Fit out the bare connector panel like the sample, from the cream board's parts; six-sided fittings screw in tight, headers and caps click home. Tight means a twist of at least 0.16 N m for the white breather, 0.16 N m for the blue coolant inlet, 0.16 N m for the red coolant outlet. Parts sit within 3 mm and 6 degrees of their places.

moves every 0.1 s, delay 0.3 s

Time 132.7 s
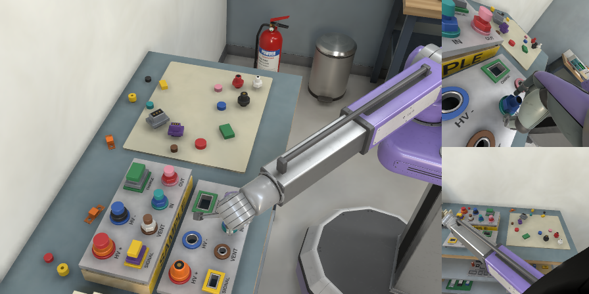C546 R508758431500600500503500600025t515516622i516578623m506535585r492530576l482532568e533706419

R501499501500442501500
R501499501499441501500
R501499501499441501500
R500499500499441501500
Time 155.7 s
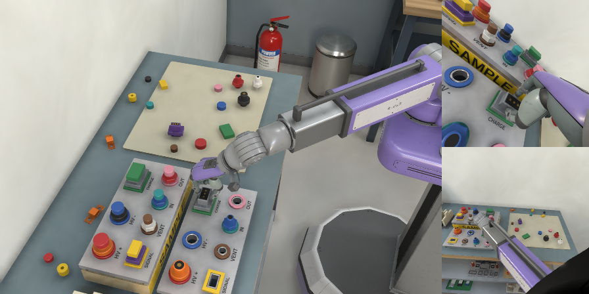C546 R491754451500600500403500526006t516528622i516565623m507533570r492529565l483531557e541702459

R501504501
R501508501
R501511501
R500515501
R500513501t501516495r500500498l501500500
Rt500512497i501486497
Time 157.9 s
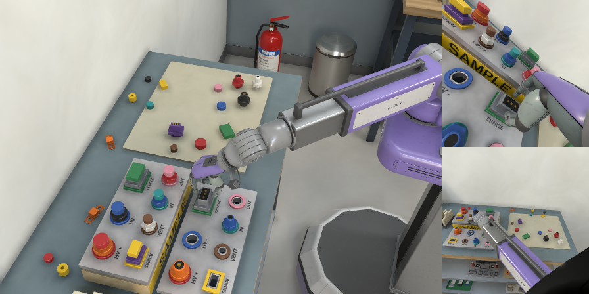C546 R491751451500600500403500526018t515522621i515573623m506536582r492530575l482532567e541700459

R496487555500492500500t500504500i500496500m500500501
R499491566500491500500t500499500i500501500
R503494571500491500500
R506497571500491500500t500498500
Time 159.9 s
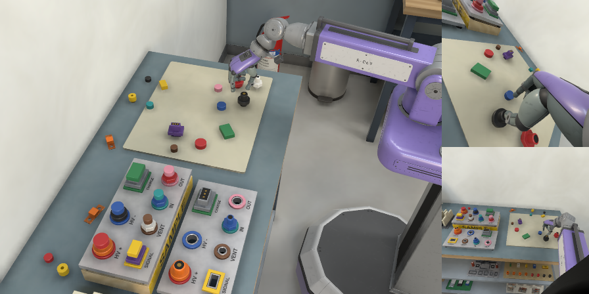C546 R518748559500600499403499476017t515523622i515573623m506536587r492532578l482532570e567698559

hold
hold
hold
R501500500
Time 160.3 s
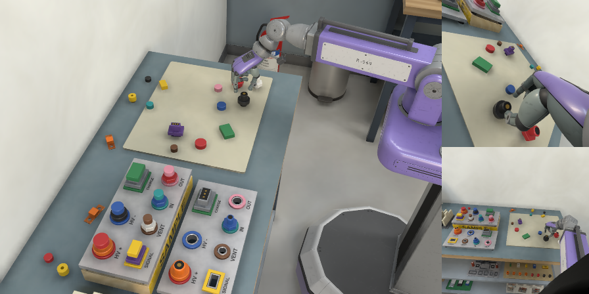C546 R520751562500600499403500476017t515523622i515573623m506536587r492532578l482532570e568700561

hold
R501500500
hold
R500500500
hold
R501500500
R502504500
R503509500t500502500i500499500
R503511501t500505500i500495500
R503511501
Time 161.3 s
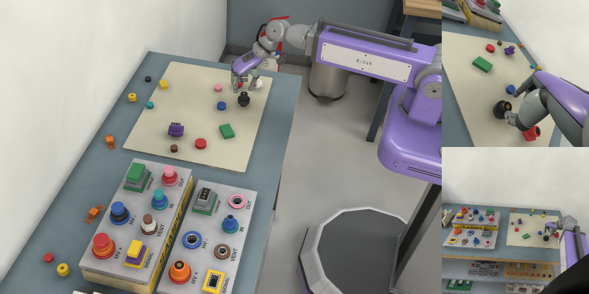C546 R520751561500600499403500476017t515523622i515573623m506536587r492532578l482532570e568700560

R502509500t500504500i500495499
R501506500t500504500i500495499
R500503500
Rt500502499i500499500
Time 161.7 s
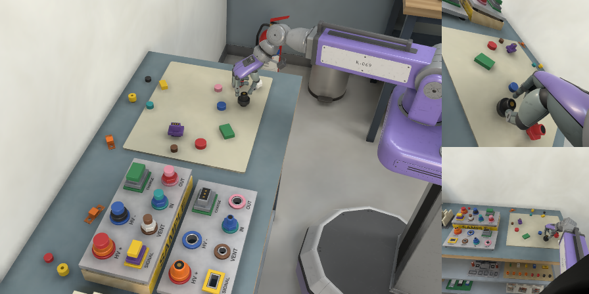C546 R521756561500600499403500476011t515526622i515569623m506536587r492532578l482532570e569704560

Rt501508497i501493499m500499497r500499496l501499498
Rt502514495i502486497m500498496l502499496
R501498501m500498496r500499496
R501493501t501514496i502486497m500498496r500499496l502500496
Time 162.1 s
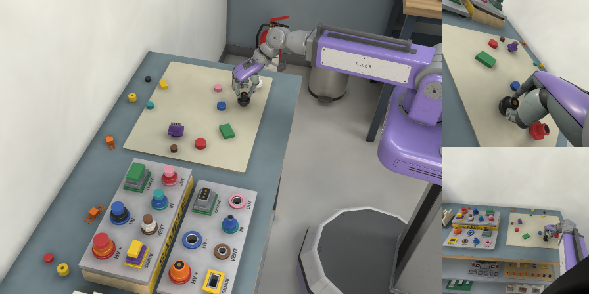C546 R521758561500600499403500476008t515528622i515566622m506536587r492532578l482532570e569705560

R500486499m500498496r500499496l501499496
R495480492i502486497m500499496r500499496l501499496
R489477482i502485496m500499496r500499496l501499496
R480476466m500499496r500499496l501500497
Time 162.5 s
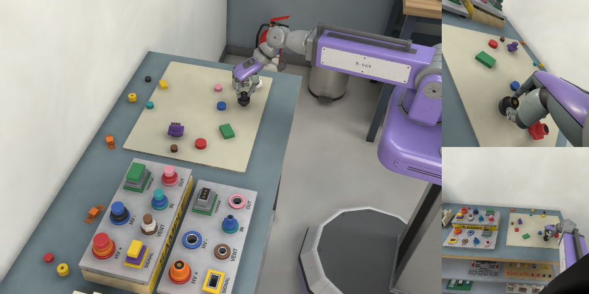C546 R521757561500600499403500476004t515530621i515565622m506534582r492530574l483531565e569705560

R473479454m500499496r500499496l501500497
R470482445m500499496r500499496
R469485441i502486497m500499496r500500496l500501498
R472488439
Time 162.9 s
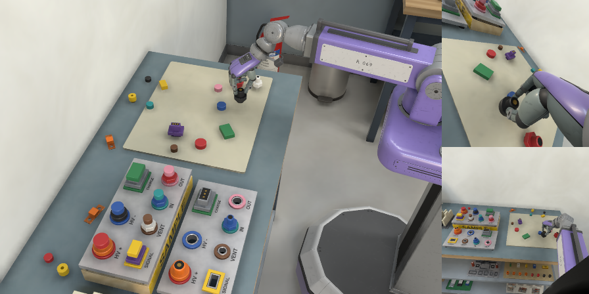C546 R516748554500600500403500476004t515530621i515564622m507533577r492529569l484530560e565698554

R474490438m500500497r500500497
R476491437
R477492436
R480494435
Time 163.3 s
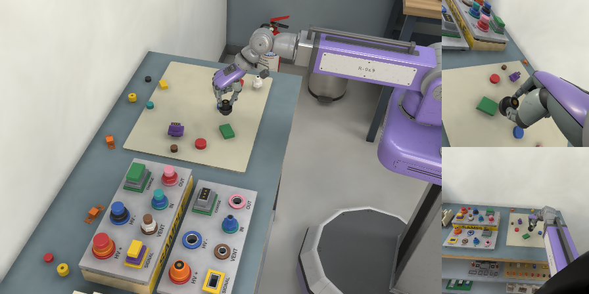C546 R502741526501600500403501476003t515530621i515565623m507531572r492529565l483531557e552692530

R482494435
R484495434
R485496434
R487497434499499500500
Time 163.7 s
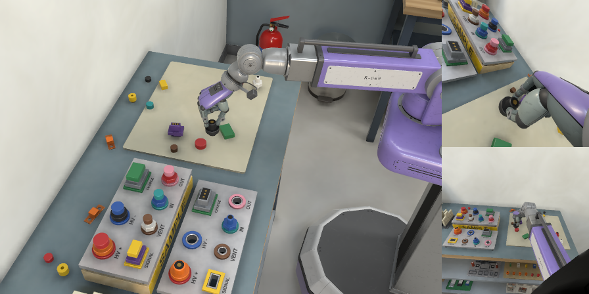C546 R494739503500600500403500476003t515530621i515564623m507532571r492528565l483531557e545690514

R489498433
R492499432
R494501432
R495503433
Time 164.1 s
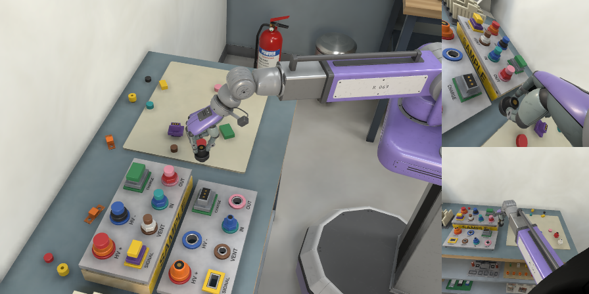C546 R487738475501600500403500476003t515530621i515564623m507532571r492528565l483531557e538689491

R497505434
R499508441
R501511448
R501514461
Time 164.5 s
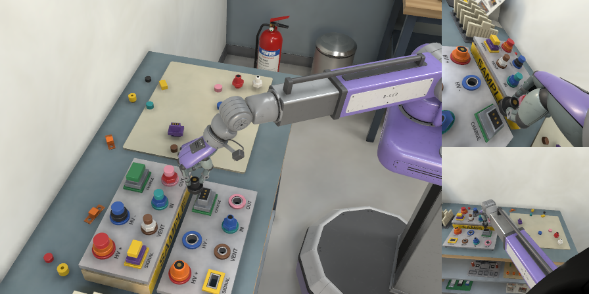C546 R484739443501600500403501475003t515530621i515564623m507532571r492528565l483531557e532690460

R502516472
R501515486
R501510496
R501505500
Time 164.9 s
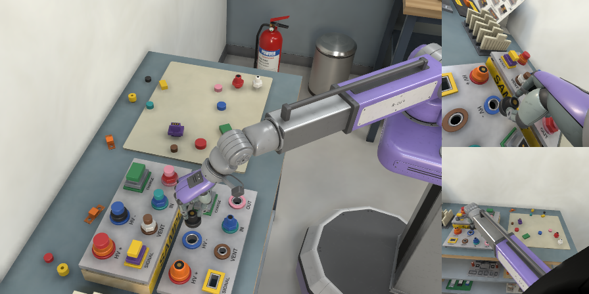C546 R484744422501600500403500475003t515530621i515564623m507532571r492528565l483531557e532695445

hold
hold
hold
hold
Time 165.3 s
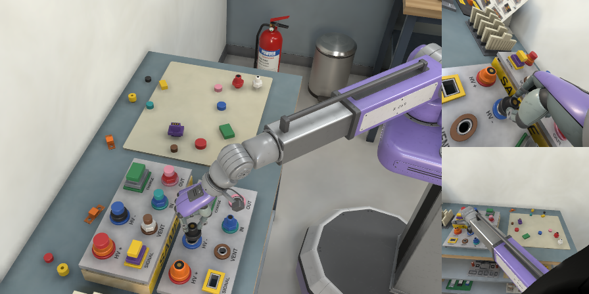C546 R484748420500600499403500475003t515530621i515564623m507532571r492528565l483531557e532698444

hold
R501498502
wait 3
R500500501500500501500
R499502501499500501500
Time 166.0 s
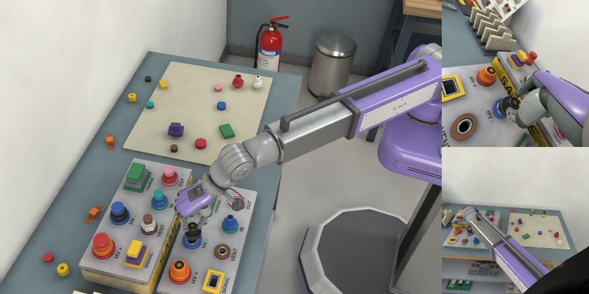C546 R484748420500600499403500475003t515530621i515564623m507532571r492528565l483531557e532698444

R499503501498500502500
R498504501498500502500
R499503501
hold
R501501501
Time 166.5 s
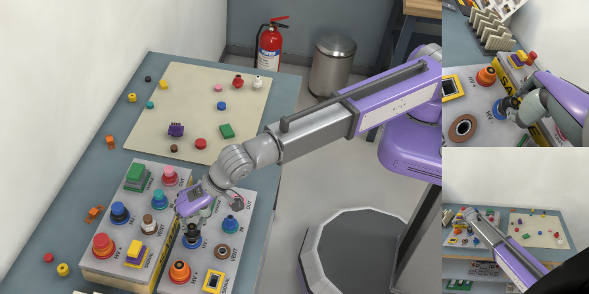C546 R483749420499600498403499475003t515530621i515564623m507532571r492528565l483531557e532699445

R501502501
R501503501
R501503501
R501504501
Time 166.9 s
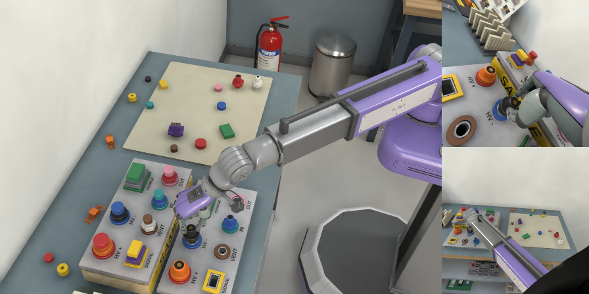C546 R483751420498600497403497475003t515530621i515564623m507532571r492528565l483531557e532701445

R500504501
R500504501
R501503500
R501502500
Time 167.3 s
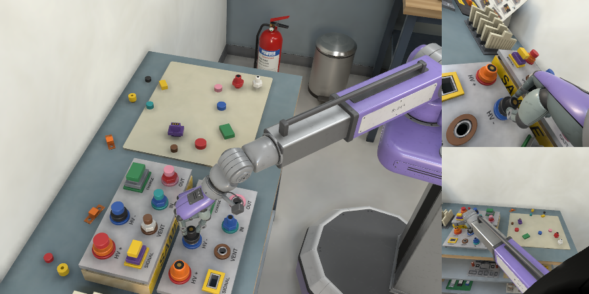C546 R483753420498600497403497475003t515530621i515564623m507532571r492528565l483531557e532702445

hold
hold
R501504501
R501507501
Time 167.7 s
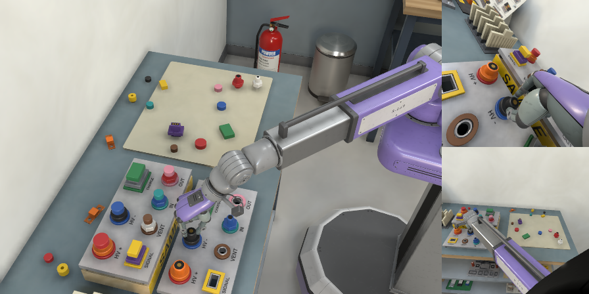C546 R483754420498600497403497475003t515530621i515564623m507532571r492528565l483531557e532704445

R501511501
R500515501
R500514501
R499512501t502510497i502489497
R499504501t501503500i501496500
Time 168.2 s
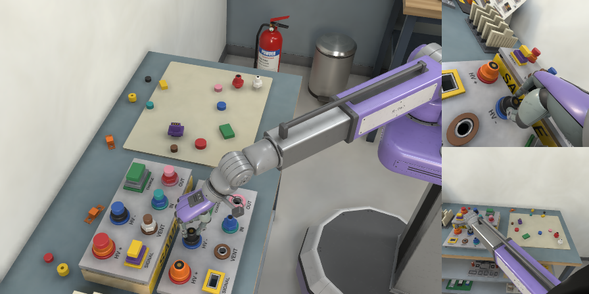C546 R483755420498600497403497475003t515530621i515564623m507532571r492528565l483531557e532705445

R499495501t500499501i500499500r500500501
R499494500t500499501i499500500r500500501
R500495501t500499500r500500499
Ri500501500r500500499
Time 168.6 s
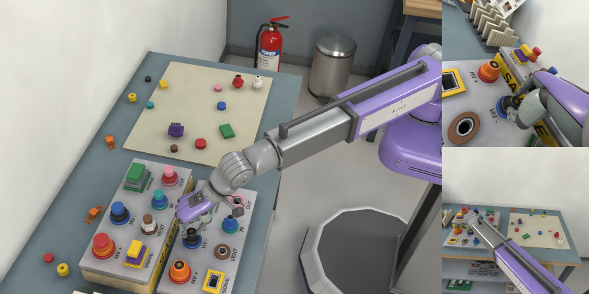C546 R483756420498600497403498475003t515531620i516566623m507532571r492528565l483531557e532705445

Rt500499499i500503500
Rt500496500i500506500m500501503r500500503l500500503
Rt501494500m500501507r499501506l500499506
Rt501496501m500500509l499500509
